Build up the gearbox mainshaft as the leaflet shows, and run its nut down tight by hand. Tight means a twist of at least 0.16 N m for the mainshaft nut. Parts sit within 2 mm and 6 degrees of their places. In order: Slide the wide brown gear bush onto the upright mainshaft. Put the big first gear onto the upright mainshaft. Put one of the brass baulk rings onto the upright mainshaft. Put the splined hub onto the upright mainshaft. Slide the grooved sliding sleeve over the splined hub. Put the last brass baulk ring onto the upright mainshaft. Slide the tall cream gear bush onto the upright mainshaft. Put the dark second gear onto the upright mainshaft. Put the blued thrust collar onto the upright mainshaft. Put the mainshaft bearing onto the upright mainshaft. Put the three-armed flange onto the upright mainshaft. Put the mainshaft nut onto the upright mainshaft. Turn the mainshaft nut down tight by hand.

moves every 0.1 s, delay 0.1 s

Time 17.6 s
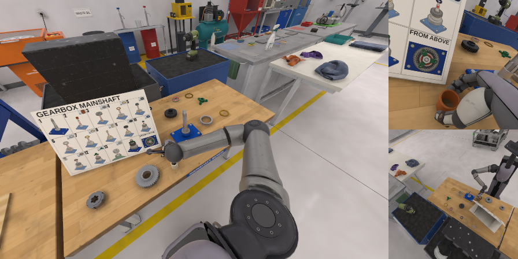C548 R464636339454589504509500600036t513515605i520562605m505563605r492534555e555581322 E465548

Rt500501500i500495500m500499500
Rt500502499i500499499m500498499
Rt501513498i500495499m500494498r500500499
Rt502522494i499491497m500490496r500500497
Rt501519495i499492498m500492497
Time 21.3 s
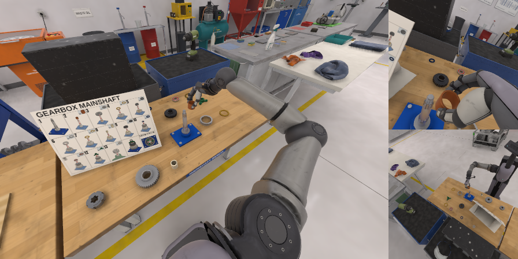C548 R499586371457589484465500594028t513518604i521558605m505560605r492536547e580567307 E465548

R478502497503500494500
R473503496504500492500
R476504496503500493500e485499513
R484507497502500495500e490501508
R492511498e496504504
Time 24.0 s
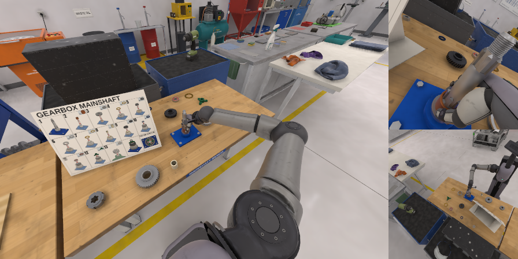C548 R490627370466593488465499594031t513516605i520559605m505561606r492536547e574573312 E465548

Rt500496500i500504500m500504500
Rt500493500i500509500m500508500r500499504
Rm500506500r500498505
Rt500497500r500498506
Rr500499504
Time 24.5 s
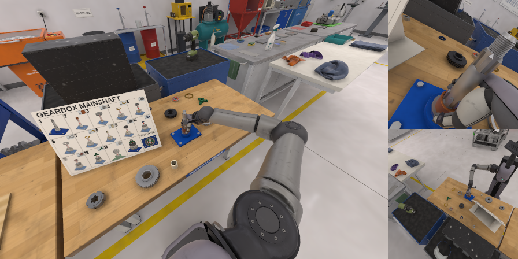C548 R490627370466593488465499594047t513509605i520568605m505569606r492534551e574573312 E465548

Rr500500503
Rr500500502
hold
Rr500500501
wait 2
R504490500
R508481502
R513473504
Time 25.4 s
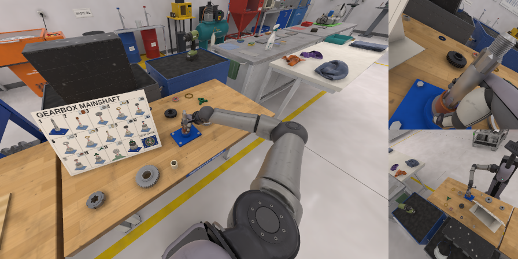C548 R490626370466593488465499594047t513509605i520569605m505569606r492534555e575572312 E465548

R515471505
R518471506
R520473505
R527475496500497500500
R532479484500493500500t499496500i499504500m500504500
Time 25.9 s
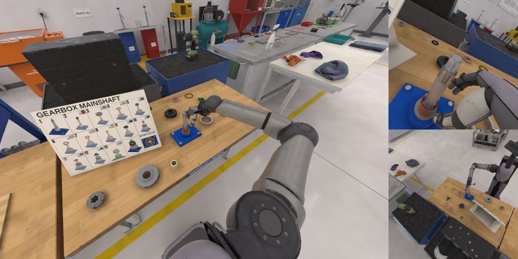C548 R497614373466593488465499594047t513509605i520569605m505569606r492534555e579570308 E465548

R531487466500488499500t499488500i499513500m500512500
R523496452499484499500t500485500i500515500m500515500
R505504445499483499500i500511500
R486509444499483499500
R469512448499484499500
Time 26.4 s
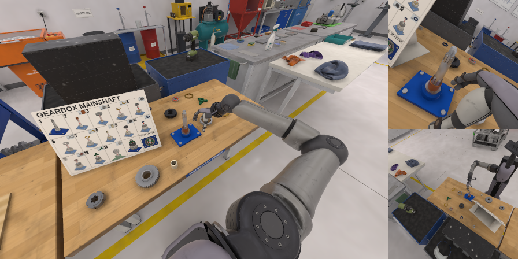C548 R508610356470594482447500585077t513495605i520584605m506584606r492534555e590571295 E465548

R458513454498485499500
R452513458498485499500
R449513461499486499500
R448513462499486499500
R448512463499487500500e470502532
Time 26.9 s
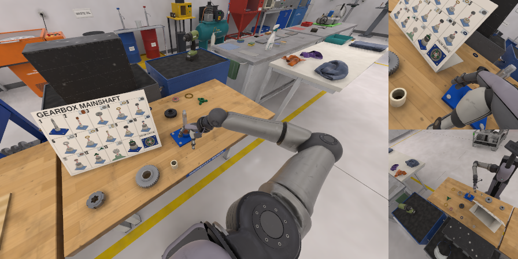C548 R489616336477594474429502570078t513494605i520584605m506585606r492534555e584571303 E465548

R448512463499487500500
R448511464499488500500
R453510467499491500500
R459509471
R469507478
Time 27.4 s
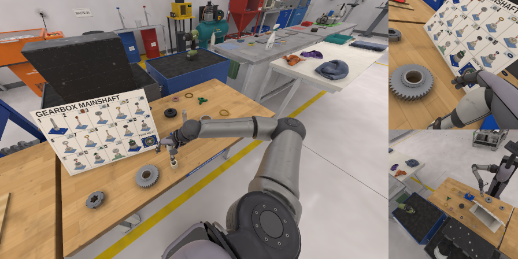C548 R469620321482593469418503557078t513494605i520584605m506585606r492534555e571570315 E465548

R478504484
R488502491
hold
R498500498
hold
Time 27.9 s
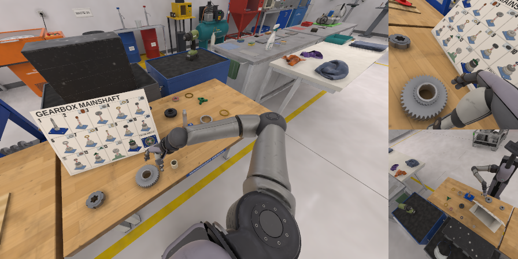C548 R460622315483593469417503556078t513494605i520584605m506585606r492534555e562570320 E465548

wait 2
Rt500497499i500504498m500502499r500500501
Rt500489496i499513494m499509496r500499511
Rt498481490i498521488m499518491r498520536
Rt498479487i498521487m498519490r496553540
Rt500484488i499514490m498518489r496576520
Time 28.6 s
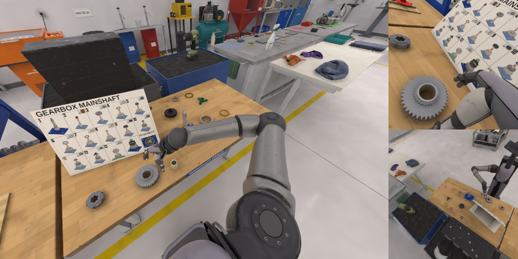C548 R460622315482593469417503556081t513485601i519596600m505593602r491534569e562570320 E465548

Rr500561499
Rt501497496
Ri500501499m500502498r502511494
R498500498t500501500i500499500m500499500r500502499
R491505491t500504503i499496502m500497501
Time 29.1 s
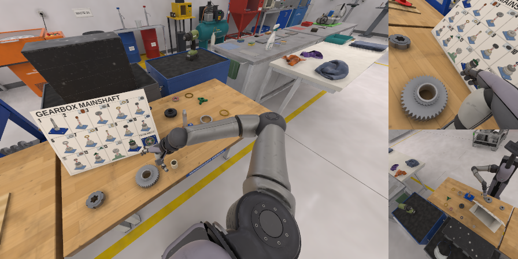C548 R460622315482593469417503556081t513469589i518610590m503611591r490610589e561570320 E465548

R484512484500499500500t500501501i500499501m500498501
R478520478t500506505i500497502m500498501
R477525478500499500500t500513508i500493504m500496502
R483527484t500502502i500499501m500500501
R491525491t500495497i500503499
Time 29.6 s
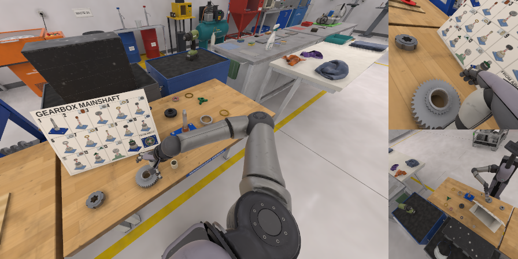C548 R453629307483593468417504555081t512478596i518604594m503606593r489610589e551574324 E465548

R497521497
R500517499
R500510499
hold
hold
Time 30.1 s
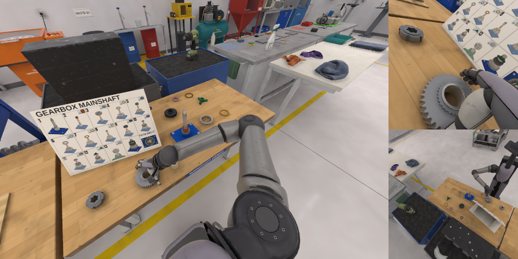C548 R451637306483593468417504555081t512471591i518608592m503608593r489610589e550577324 E465548

hold
Rt500504504i500493505m500495504r500495504
hold
Rt500504503m500495504r500495504
Ri500499500m500495504r500495504
Rt500502501m500495504r500495504
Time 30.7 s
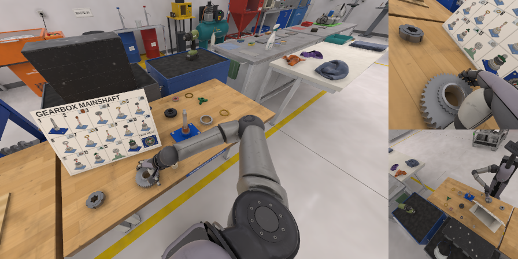C548 R451637306483593468417503555081t512474595i518604595m503604597r489605593e550577324 E465548

Rt500503501m500499500r500494504
Rt500503502r500494504
R500500498t500503502i500501500r500496502
Rr500499500
R500500498t500502501
Rt500503502
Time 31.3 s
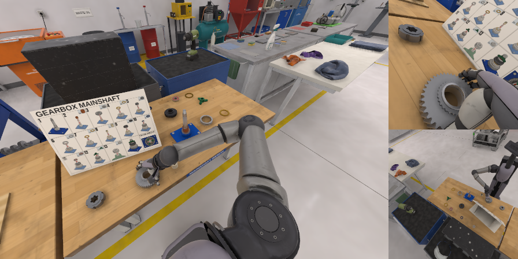C548 R451638306483593468417503555081t512479598i518605594m503603597r489600597e550577324 E465548

hold
Rt500503502
Rm500499500
hold
Rt500501500
Rm501500500
Ri500497502
Rt501510503i499491504m500496501r501497501
Rt502531506i499480508m500489503r501494502
Rt504553501i499469508m500483504r501491503
Rt505555496i499467507m500483503r501492503
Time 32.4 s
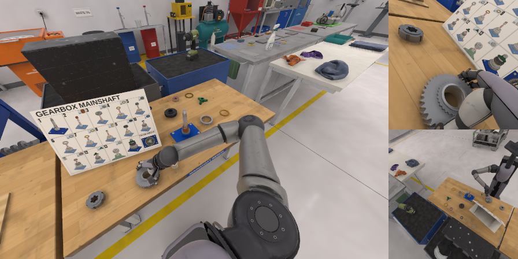C548 R451637306483593468417503555081t513490602i518601597m503601598r489598597e550577324 E465548

Rt504554496r501492503
Rm501483503
Rr501491503
hold
Rt501553494r502491503
hold
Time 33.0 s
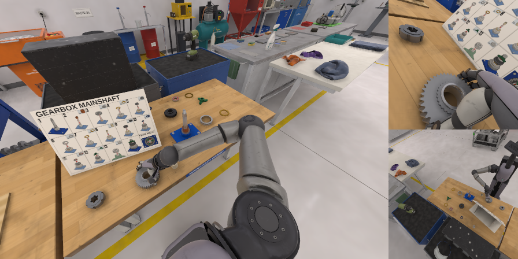C548 R451637306483593469417503555081t516492603i519600597m503600598r488598597e550577324 E465548

R499495499
R499484499
R500470502t500553494i498467507
R503456506501501500500e511483498
R510451514501503500500t503557489i499460506m500476506r501494502
R517449524501506500500t504542481i499463499m500469502r500496502
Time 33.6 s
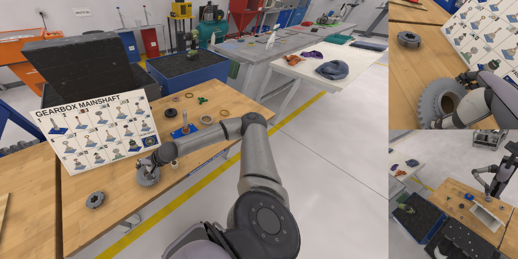C548 R452629307483593468417504556053t514520605i517582603m504589600r490592599e551573323 E465548

R522451533500508500500t504527476i500463489m500465498r500485503
R524455537500508500500t496478509i501502501m500499502r499492502
R517469527500506500500t496479512i501497501m500503503r500493501
R508485513t497479512i502499501m500500503r500496500
Rt499492504i501496500m500495500
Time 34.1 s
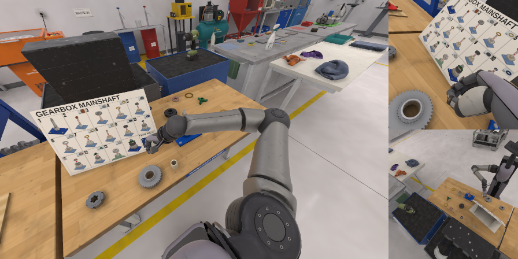C548 R460608321479593471424503564012t513536603i517556605m503566605r490580603e563565319 E465548

R499499500t500501501i500495500m500494500r500496500
Rt500503500i500495500m500495500r500496500
Rt500504500i500495500m500495500r500496500
Ri500495500m500495500r500496500
Ri500495500m500495500r500496500
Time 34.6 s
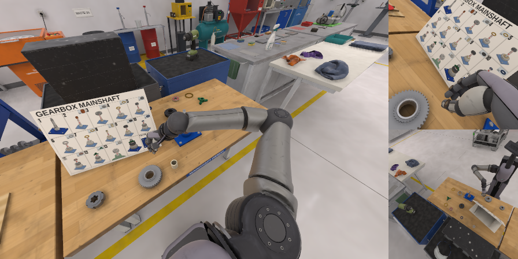C548 R461608322479593471424503565006t513535605i517549605m504556605r490574602e563565319 E465548

R500501498t500490500i500506500m500499500r500482500
R501505496t500480500i500516500m500509500r500492500
R502509493t500473500i500524500m500518500r500504499
R502512491t500471500i500527500m500523500r500519499
R503512491t500471499i500527499m500527500r500524500
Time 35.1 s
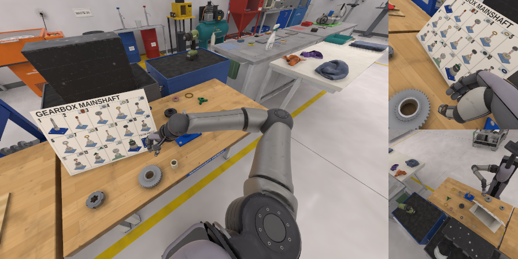C548 R461610320479593471424503565037t513516605i518565606m503565606r490566602e564566319 E465548

R503513491500499500500t500472495i500527495m500526497r500522497
R503512491t500475491i500526488m500524492r500526491
R503512490t498477487i500520487m500523487r500523488
R503512491t498483487i500516487m500516489
R503513491t500489491i500510492m500511492r500510492
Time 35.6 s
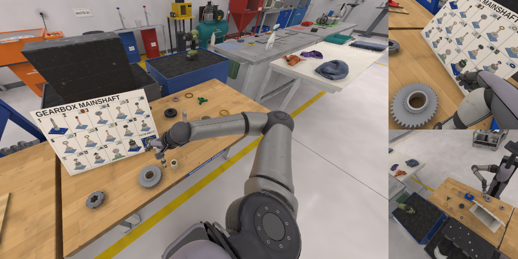C548 R463615317479593471423503564081t513479598i518600598m503599599r490601596e565568318 E465548

R502512491
R502512491m500503498
R502510492
R502506495
hold
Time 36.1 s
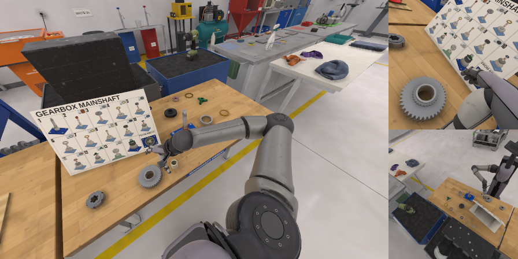C548 R464621313480593471423503564081t513469589i518610590m503611591r490611588e566570318 E465548

hold
R499500499
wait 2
R490506493499499500500t500501501i500498501m500498501r500499501
R480512486t500503502i500498502r500498502
R473521481t500509506i500494504m500496502
